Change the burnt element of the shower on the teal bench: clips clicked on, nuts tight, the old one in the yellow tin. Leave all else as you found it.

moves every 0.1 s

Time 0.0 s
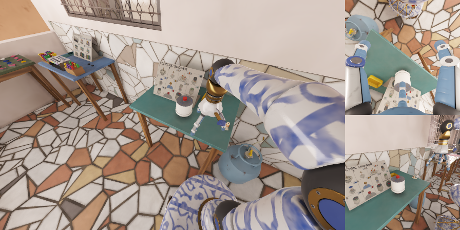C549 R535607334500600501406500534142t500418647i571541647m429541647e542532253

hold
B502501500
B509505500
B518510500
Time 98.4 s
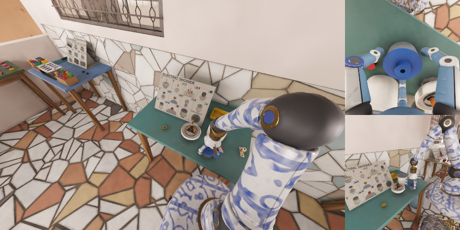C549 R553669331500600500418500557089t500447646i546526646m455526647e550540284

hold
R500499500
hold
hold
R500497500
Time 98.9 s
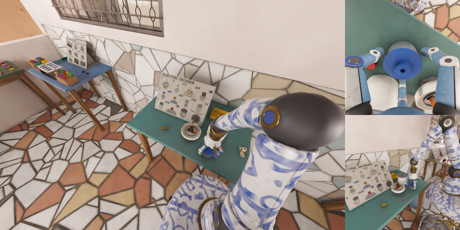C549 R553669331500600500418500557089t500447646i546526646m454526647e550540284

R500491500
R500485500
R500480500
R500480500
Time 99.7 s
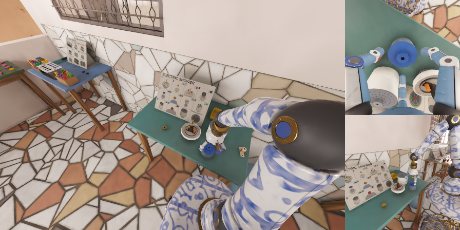C549 R553658331500600500418500557089t500447646i546526646m454526647e549537275

hold
R500492501500499501500t500503500i497498500m502499500
R498484503t500509500i492496500m507496500
R496480507501498501500t500512500i489494500m510494500
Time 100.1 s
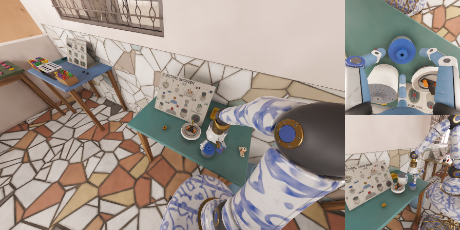C549 R553654332499600500417499556079t500453646i541524646m458524647e548536273

R493480510501497502500t500512500i489494500m510494500
R492481513501498502500t500512500i490494500m510494500
R491483515501498502500t500512500i490494500m510494500
R490484516501498502500t500512500i490494500m511494500
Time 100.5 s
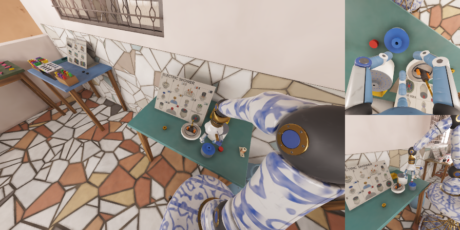C549 R549646338497600502415496553050t500468646i529517646m470517647e547535271

R489485517501498502500t500512500i490494500m511494500
R489486517501497502500t500510500i490494500m511494500
R488487518501497502500t500505500i496498500m505497500
R488487518501498502500t500503500i496498500m504497500
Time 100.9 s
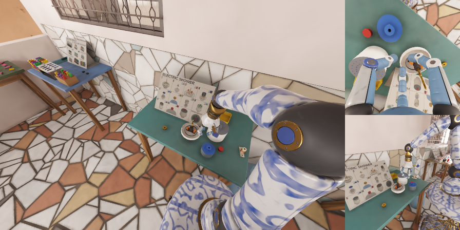C549 R544640345494600503414493550028t500479647i519511647m481511647e547536273

R489487517501498502500t500504499i495497498m505497498
R489487518501498502500t500501500i498499500m502499500
R488488519502498502500
R487491519502497502500
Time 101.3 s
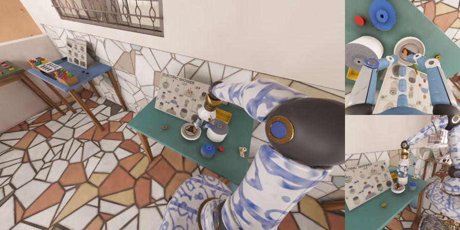C549 R539635353491600505412490547023t500481646i517510646m483510647e547537276

R487495518501497502500
R491505515501498502500
R494515510501499502500
R497521505
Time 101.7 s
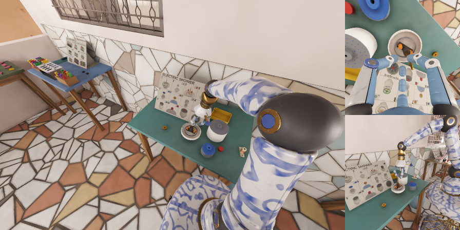C549 R535638359489599505411488544024t500480646i517510646m483510647e548539282

R499524502e498505511
R500525500
R500525499
R500525500
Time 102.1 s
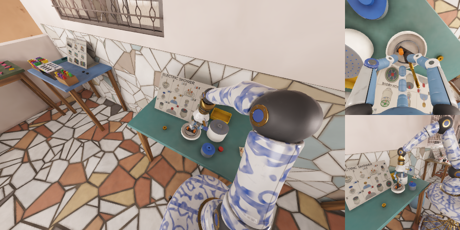C549 R535649359489599505411487544024t500480646i517510646m483510647e547542288

R500524500
R500521499
R500518499
R500511500
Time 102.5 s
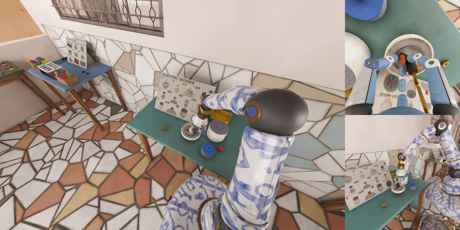C549 R535658359489599505411488544024t500480646i517510646m483510647e548544292

hold
hold
hold
R500500499t500502500i498499500m503498500
R499500498t500505500i496498500m505497500
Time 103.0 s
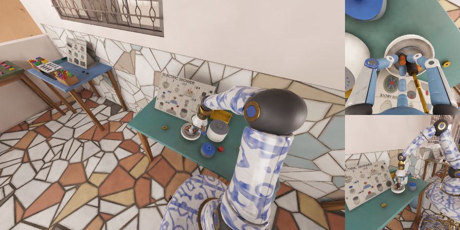C549 R535658359489599506411487544022t500481646i517510647m484509647e548545293

Ri496497500
Rt500505500i496497500m505497500
Rt500505500i496497500m505497500
Rt500499500i496498500m505497500
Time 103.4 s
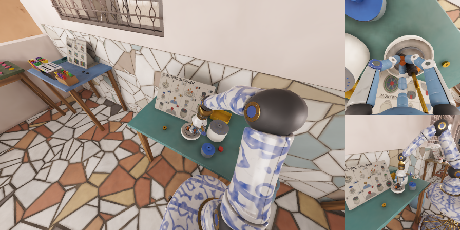C549 R535658359489599506411487544011t500486647i512507647m489506648e548545293

Rt500499500i495498500m501499500
Rt500511495i488493493m513493492
Rt500521489i477487483m524486482
Rt500521488i476486481m526486480
Rt500519490i478488484m523487483
Rt500518490
hold
R500499500
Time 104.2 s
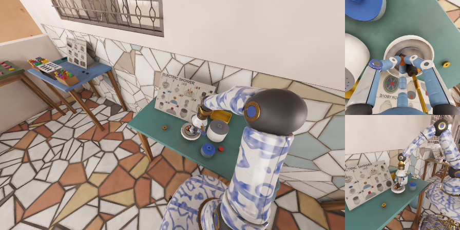C549 R535658359489599505411488544007t500488646i510506646m491506646e548545293

R500497500
R500495500
R500495500t500519489i477487482m524485482
R500497500t500518490i478487484m522487484
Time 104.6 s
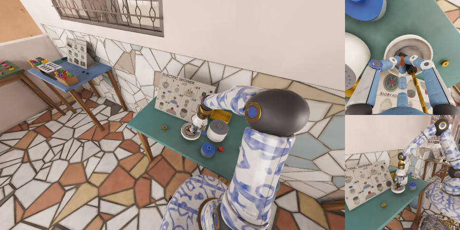C549 R535657359489599506411487544007t500488646i510506646m491505646e548544292

R500498500
R500498500i479488485
R500498500
hold
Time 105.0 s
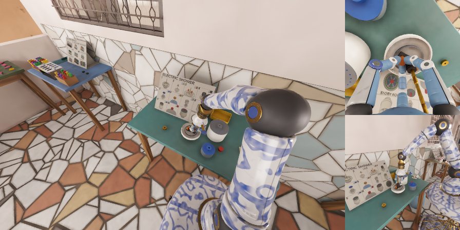C549 R535656359489599506411487544007t500488646i509506646m490505646e548544291

hold
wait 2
R500491499500499500500t500516492i483489488m519490487
R500480499t500513493i486491490m517491489
R500467500500497500500t500512494i487492492m515492491
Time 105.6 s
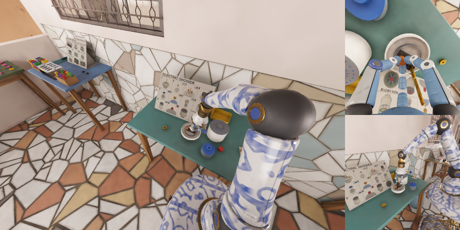C549 R535652359489599506411487543007t500487646i510506646m491506646e548543289

R500458500500496500500t500511495i488493493m513493493
R501450500500495499500t500511494i487493492m513492492
R500447499499494499500t500512494i486492492m514491491
R496448497499494499500t500513493i485492491m515491490
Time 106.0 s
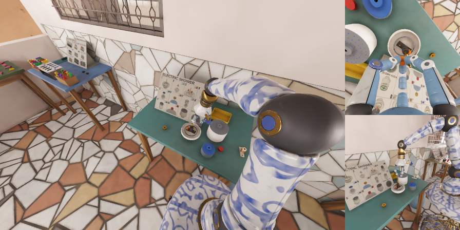C549 R535632358489599505408488537008t500487646i510506646m490506647e547538280

R491452493499495499500i486492491
R479465484499495499500t500512494i487492492m514492491
R468480478499495499500
R458499480499494499500
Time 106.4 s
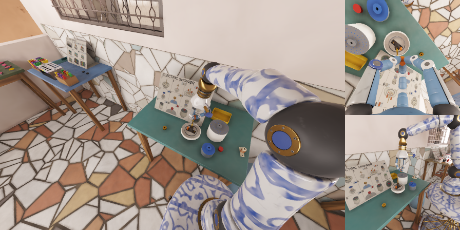C549 R526616352490599504405490530008t500488646i510506646m491506647e543535272

R453512486499494500500t500510495i490494494m512493493
R450519497499494500500t500509496i491495495m510494494
R452522507500495500500
R457527516500495500500t500510495i489493493m512493493
